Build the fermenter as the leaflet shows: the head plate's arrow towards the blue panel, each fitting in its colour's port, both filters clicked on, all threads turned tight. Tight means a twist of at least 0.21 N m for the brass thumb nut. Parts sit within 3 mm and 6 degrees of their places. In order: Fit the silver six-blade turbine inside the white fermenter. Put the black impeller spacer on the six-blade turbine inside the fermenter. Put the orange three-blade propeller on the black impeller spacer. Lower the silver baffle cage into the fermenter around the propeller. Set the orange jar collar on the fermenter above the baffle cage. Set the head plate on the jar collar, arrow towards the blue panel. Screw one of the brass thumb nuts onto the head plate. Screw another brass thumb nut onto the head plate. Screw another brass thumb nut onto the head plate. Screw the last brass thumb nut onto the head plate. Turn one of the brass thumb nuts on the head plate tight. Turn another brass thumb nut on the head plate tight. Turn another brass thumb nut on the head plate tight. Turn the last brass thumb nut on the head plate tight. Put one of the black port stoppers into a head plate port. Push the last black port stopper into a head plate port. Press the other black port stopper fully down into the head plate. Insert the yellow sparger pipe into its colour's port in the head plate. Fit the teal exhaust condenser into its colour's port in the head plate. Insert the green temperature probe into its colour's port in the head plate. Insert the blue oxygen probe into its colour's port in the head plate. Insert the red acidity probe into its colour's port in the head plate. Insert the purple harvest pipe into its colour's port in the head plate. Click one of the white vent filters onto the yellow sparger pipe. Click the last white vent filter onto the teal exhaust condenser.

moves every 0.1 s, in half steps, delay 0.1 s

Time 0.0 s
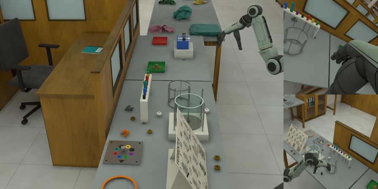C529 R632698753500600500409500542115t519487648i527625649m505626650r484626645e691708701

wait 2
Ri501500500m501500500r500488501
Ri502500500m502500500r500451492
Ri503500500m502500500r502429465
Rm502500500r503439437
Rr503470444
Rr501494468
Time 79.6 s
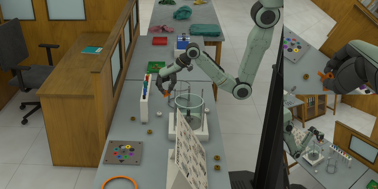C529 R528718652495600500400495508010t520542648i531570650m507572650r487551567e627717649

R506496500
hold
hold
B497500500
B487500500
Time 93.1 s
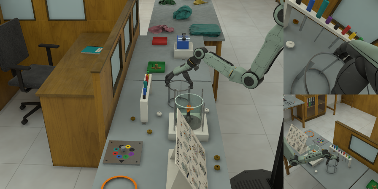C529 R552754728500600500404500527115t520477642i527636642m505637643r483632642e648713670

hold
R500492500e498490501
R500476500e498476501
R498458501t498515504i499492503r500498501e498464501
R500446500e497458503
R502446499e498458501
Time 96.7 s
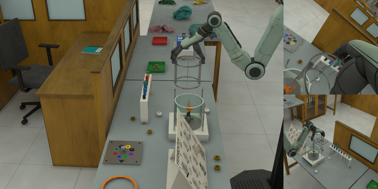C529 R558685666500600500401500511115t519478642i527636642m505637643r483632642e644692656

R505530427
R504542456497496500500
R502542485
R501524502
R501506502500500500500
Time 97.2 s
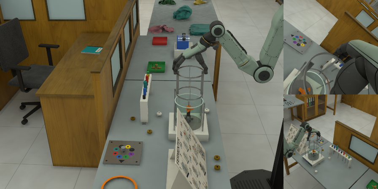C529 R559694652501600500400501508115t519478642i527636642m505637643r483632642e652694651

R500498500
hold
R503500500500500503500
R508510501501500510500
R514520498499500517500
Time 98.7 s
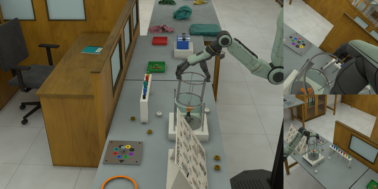C529 R562703652490599500401490508115t520477642i527636642m505637644r484631643e670696650

R492516499499500490500
R487520498498500489500
R483526499499500487500
R485528498499500487500
R492524497499498490500
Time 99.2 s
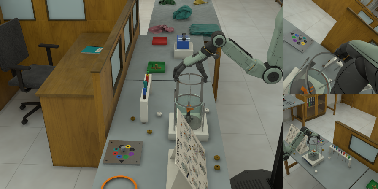C529 R559706653497600499400498509115t518478642i526636642m505637644r483632643e664696650

hold
hold
hold
R502492496
R500476497
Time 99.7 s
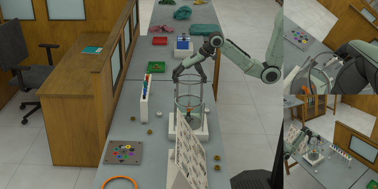C529 R558707653500600499400500508115t518477642i526636642m505636644r483633642e661696651

R500466500
R500460503t500513504m500495501r501494502
R501458504
R500460503
R500476500
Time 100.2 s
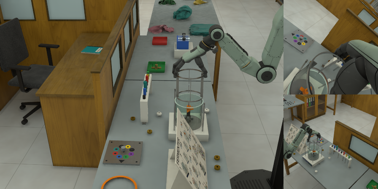C529 R559698653501600499400501508115t521477642i527635643m505636644r483632643e656695651

Rt497513503r502494502
hold
hold
R508510493507502508500
R515520487515502514500
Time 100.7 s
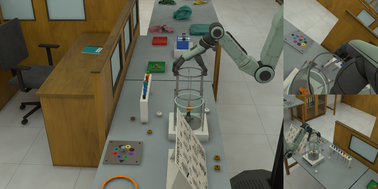C529 R558696653500600500400500508115t521478642i527635643m505636644r483633643e654694651

R515524487513500512500
R509524492508500506500t496512503
R503524497503500503500
R500522500
R504512502
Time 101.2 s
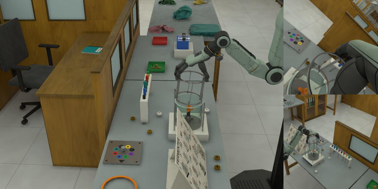C529 R561703651492599508401492508115t520478642i527635643m505636644r483633643e666696650

R508504501t495512503r503493502
R510498499
R509500498
R504504499502500499500
R497510500500500494500
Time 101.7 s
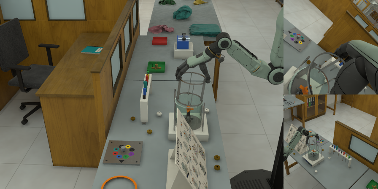C529 R562705651492599508401492508115t519478642i527635643m505636644r483633642e669696650

R490512501499500490500
R487514501498500489500
R484518500499500487500
R483518502501500489500
R489510502499500493500
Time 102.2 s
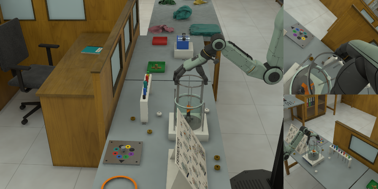C529 R559709651501600507400501508115t519478642i527635643m505636644r483633642e664696650

hold
R500496500
hold
Rt498512503i498493502r502491502
hold
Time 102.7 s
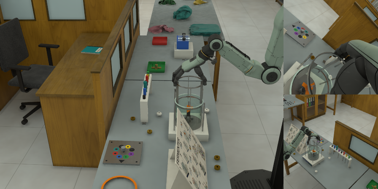C529 R558710651503600507400503508115t519478642i527635643m505636644r483633642e661696650

R500518500
R500550500
R503570500r503490503
R503572500
R500562500
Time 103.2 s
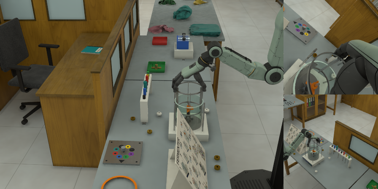C529 R558721651503600507400503508115t519478642i527635642m505636644r483633642e665696650

R500550500
R500536500
R502528499
R502520499t498506501i499497501m500497500r501496501
Rt499500500i500500501m500500501r500500501
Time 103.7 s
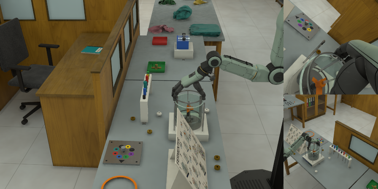C529 R558733651503600507400503508115t520478642i527635642m505636644r483633642e670696650

Rt500499500i500501500m500501500r500501500
Rt500499499i500500499m500501499r500500499
Rt499499499i500500499r501500499
Rt497499499i500501498m500501498r500501499
Rt502493497i500506496m500505496r500507495
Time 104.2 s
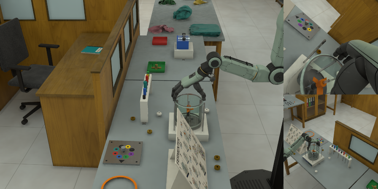C529 R558734651503600507400502508115t519477641i527637641m505638643r483634641e671696650

Rt501492496i500508495m500506495r500509493
Rt500493496i500506496r501509493
Rt499497498i500502499
hold
hold
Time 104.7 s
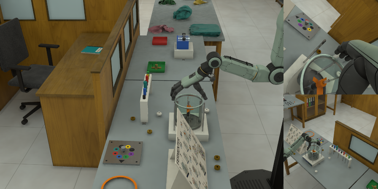C529 R558734651503600507400502508115t519468637i527644637m505644638r484645634e671696650

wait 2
R500474500
R500446500
R498422501
R500408500
R500404500
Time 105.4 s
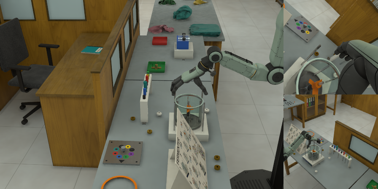C529 R558723651503600507400502508115t519468637i527643637m505644638r484645634e668696650

R500414500
R500448500
hold
hold
R500500500
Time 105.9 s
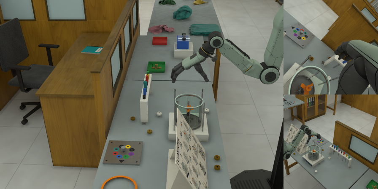C529 R558706651503600507400502508115t519468637i527643637m505644638r484645633e659695650

hold
Rt500502501i499498502m500492502r500498500
Rt501507505i496492507m500457502r499472506
Rt500513509i494486510m501423480r500427493
Rt500516509i494484509m502423457r502412464
Rt503513506m503452453r503436444
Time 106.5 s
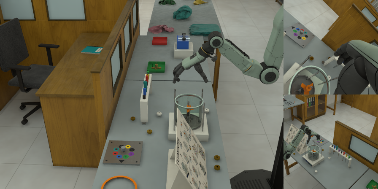C529 R558706651503600507400503508115t520474641i523637643m505601638r483613639e659695650

Rt500508503r503473454
Rm501496489
Rm500499496r500499493
Rt500506501i500498500r500500497
R500498500t500510501i500495501
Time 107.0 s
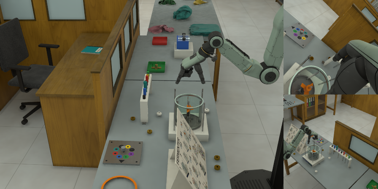C529 R558706651503600507400502508082t519487647i520625648m508553591r487548582e659695650

R500496500t500512501i500492501
Rt500511500i500493500
Rt500511500i500494499
Rt500511500
Rt500510497i500495499
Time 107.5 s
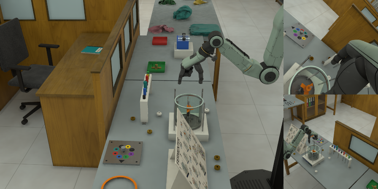C529 R558706651503600507400503508059t520503649i520611651m508553590r487549580e659695650

Rt500511490i499493500
Rt501511484i499491496
Rt502509483i500490490 B494500506
Rt502507489i501490485 B485500515
Rt501507495i502491484 B474499526
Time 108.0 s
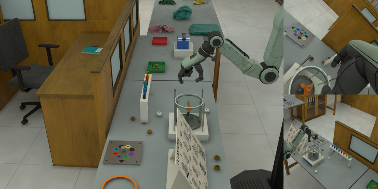C529 R559706651503600507400503508035t521521634i519598646m508553590r487549580e659695650

Rt500509499i502491490 B465499535
Rt500505499i502491495 B457498541
R504496499t500505500i501490499 B451498548
Ri501494500 B446497553
Rt501501500i501495500 B443497556
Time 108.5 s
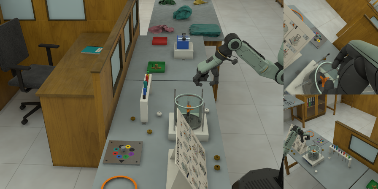C529 R580706635502600507400503494018t522530629i523583631m508553590r487549580e680695648

B441497557
Rt500501500 B441497557
Rt500501500 B443497556
Rt500501499i500497499m500500499r500500499 B447497552
Rt500500499i500499500r500499500 B453498546
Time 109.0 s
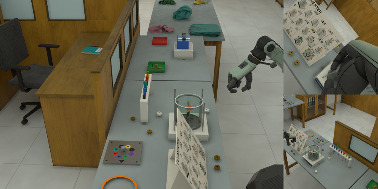C529 R618705617500600508404502472014t522533629i524578631m508553590r487549580e712695651

Rt500501499i500498499r500500499 B460498539
Rt500501500i500501500r500500501 B468498532
Rm500500501 B477499522
Rt500501501 B486499511
R494502500 B496499504
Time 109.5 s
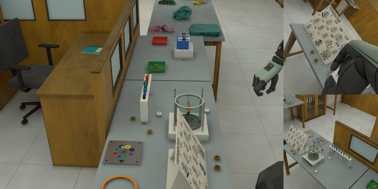C529 R644705610499600508409502459012t522534628i524577630m508553589r486548580e732695657

B505499500
Rr500500499 B512499499
B517499500
R499502498 B522499500
B528500499
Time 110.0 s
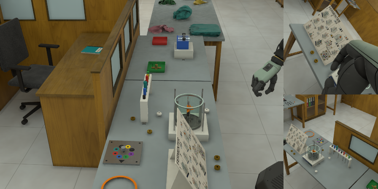C529 R641706609499600507409502459011t522535629i524578630m508553590r486548580e729695655

B534500498
B539500495
R496502498 B544499493
B549499493
B553500493
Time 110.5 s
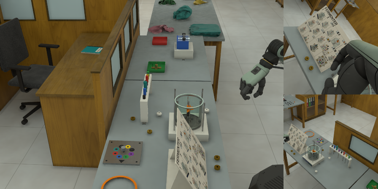C529 R623706601499600507408502462011t522535629i524578630m508553590r486548579e713695646

B556500493
B558499490
B561499489
B563500490
B564500490
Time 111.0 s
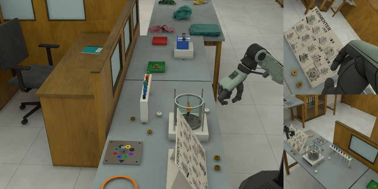C529 R594706590500600507406502465011t522535629i524578630m508553590r486548579e685695631

B564499488
B564499488
B564500490
B563500490
B561499487
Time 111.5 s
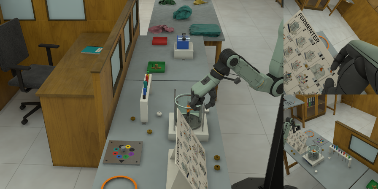C529 R561706578500600507405503469011t522535629i524578630m508553590r486548579e654695615

B559499488
B556500491
B552500492
B548500490
B544500490
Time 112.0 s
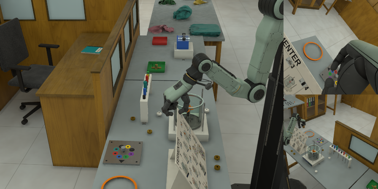C529 R530706569501600508404503473011t522535629i524578630m508553590r486548579e624695602

B540500492
B534500493
B529500494
B523500495
B517500496
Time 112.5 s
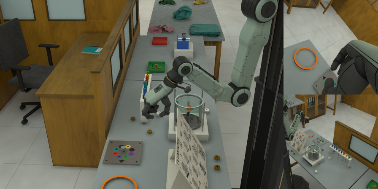C529 R509706564501600508403503476011t522535629i524578630m508553590r486548579e605695595

B511500497
hold
hold
hold
hold
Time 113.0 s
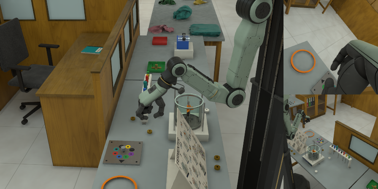C529 R505706563501600508403503476011t522535629i524578630m508553590r486548579e600695593

hold
hold
R486524493499492498500
R474548488499484498500
R461568483499478498500
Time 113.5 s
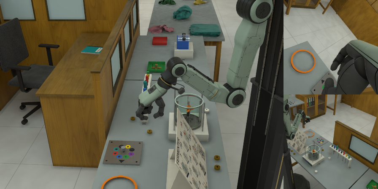C529 R504708563501600507403503474011t522535629i524578630m508553590r487548579e600695593

R453582480497474497500
R449590478497472497500
R449590478497470497500
R449590478497470497500
R453592480497472497500
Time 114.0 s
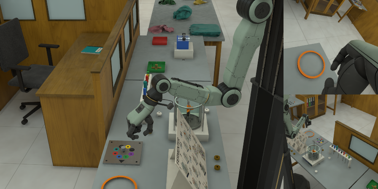C529 R491729557503600507413506452011t522535629i524578630m508553590r487548579e594694592

R457590482499472498500
R461588483499472498500
R468586485499474498500
R475582490499476498500
R483574493499480498500
